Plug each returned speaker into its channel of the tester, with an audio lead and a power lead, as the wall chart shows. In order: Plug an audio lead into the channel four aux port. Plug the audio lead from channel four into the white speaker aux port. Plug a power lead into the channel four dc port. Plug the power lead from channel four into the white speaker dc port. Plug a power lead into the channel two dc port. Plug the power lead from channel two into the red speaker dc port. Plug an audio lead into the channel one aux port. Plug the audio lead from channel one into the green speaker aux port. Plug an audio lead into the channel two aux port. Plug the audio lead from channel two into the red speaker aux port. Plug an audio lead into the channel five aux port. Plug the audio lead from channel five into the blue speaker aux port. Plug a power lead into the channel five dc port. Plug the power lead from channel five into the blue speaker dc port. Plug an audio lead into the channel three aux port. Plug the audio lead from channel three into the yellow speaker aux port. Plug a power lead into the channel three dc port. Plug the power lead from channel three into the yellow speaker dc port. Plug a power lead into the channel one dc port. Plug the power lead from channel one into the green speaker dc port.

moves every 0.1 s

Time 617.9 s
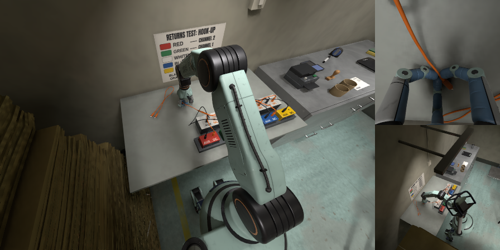C558 R499662393500600500400500509005t500493633i512508632m491505632e524552326

Rt500505500
Rt500505500
Rt500502499i498497499m502498499
Rt500507494i489492492m511493492
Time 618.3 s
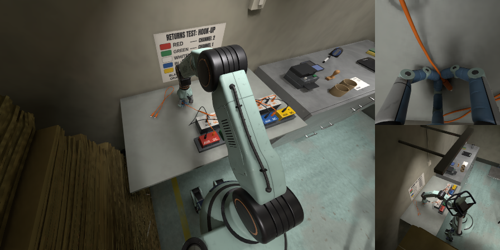C558 R499662393500600500400500509004t500496633i512509633m491506633e524552326

Rt500513489i482488485m518488484
Rt500515487i480487482m520487481
hold
Ri483489484
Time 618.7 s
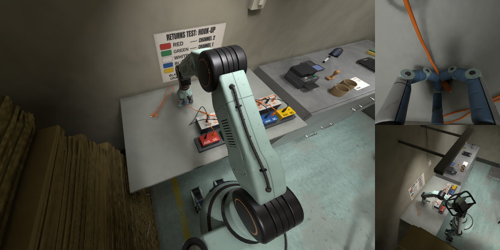C558 R499662393500600500400500509000t500498631i508506630m493504631e524552326

hold
Rt500514489i484490485
hold
hold
hold
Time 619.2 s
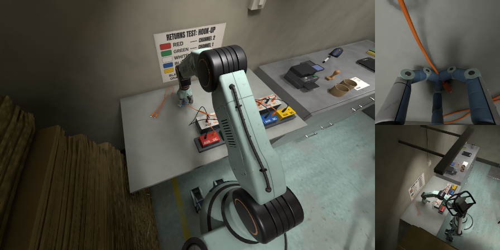C558 R499662393500600500400500509000t500498631i507505630m493504631e524552326

hold
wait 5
R500498500
R500495500
R500491500
